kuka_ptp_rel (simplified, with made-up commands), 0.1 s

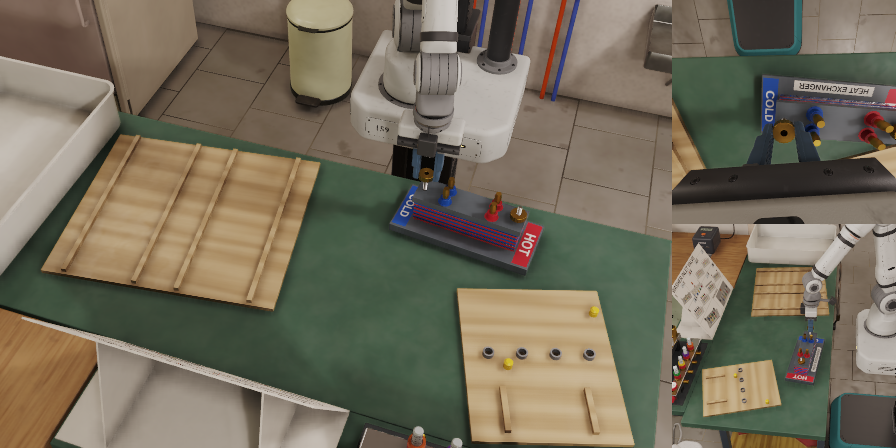R joints -17 6 138 0 36 -166, 375 98 120, 0 0 -100, -6 100 0, 26. Torso joints 536. Base. Camera 1456 284 1156, -64 -22 -74, -32 95 0

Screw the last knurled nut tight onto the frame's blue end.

PTP_REL {A1 -0.01, A2 0.37, A3 0.09, A4 0.00, A5 -0.45, A6 0.00}
GRIP(12.7)
